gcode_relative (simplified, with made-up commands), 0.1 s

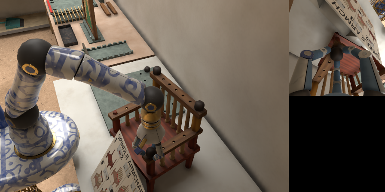R 446 -263 283, 0 -1 -100, -22 97 -1, 36, tips 0 -27 146, 22 13 146, -23 13 146. Base. Camera 228 -773 1064, 26 68 -68, 93 -37 -1

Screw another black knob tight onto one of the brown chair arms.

G91 G1 X0.0 Y0.3 Z0.8 A0.0 B-0.1 C11.3 S32.7
M100 (thumb) 0.0 5.1 0.0
M100 (index) -3.6 -2.0 0.2
M100 (middle) 3.8 -2.0 0.2
